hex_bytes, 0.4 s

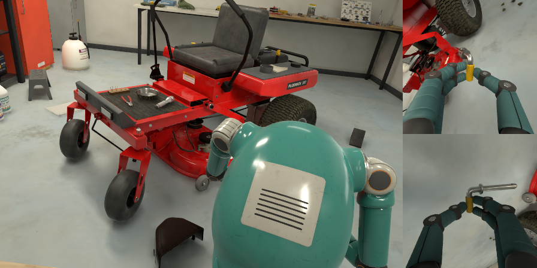R 528 961 1074, -5 90 43, -43 -41 80, 7, tips 0 -13 145, 12 12 146, -12 11 146. L 472 899 1315, 18 39 90, 68 62 -40, 8, tips 0 13 145, 12 -12 146, -12 -12 146. Base. Camera 1189, 4 45 89, 100 -10 0

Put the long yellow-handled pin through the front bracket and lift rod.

7A18107755F27B2AD4FFF800800800800800800800800800800800800800800800FFF800800800800800800800800800800800800
